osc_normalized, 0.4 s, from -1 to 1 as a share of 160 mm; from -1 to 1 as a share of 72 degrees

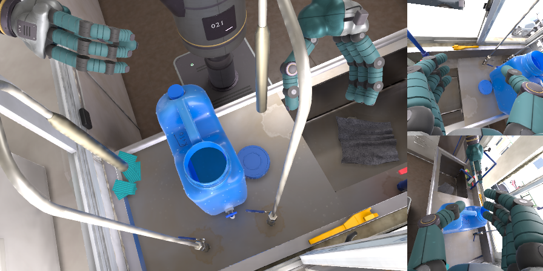R 558 -351 598, 47 80 -39, 77 -15 62, 51, tips 0 -43 232, 37 36 235, 0 36 235, -37 36 235. L 812 66 437, 71 -30 -64, -20 -95 23, 151, tips 0 91 232, 37 -88 235, 0 -88 235, -37 -88 235. Camera 1098 -250 1128, -42 -1 -91, 35 92 -17

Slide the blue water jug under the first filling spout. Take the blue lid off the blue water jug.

[0.050, 0.014, -0.083, -0.101, -0.075, 0.083, 0.55, 0.000, 0.014, 0.005, 0.000, 0.018, 0.002, 0.000, 0.018, 0.002, 0.000, 0.018, 0.002, -0.051, -0.072, -0.267, 0.000, 0.123, 0.148, -0.50, 0.000, 0.000, 0.000, 0.000, 0.000, 0.000, 0.000, 0.000, 0.000, 0.000, 0.000, 0.000]
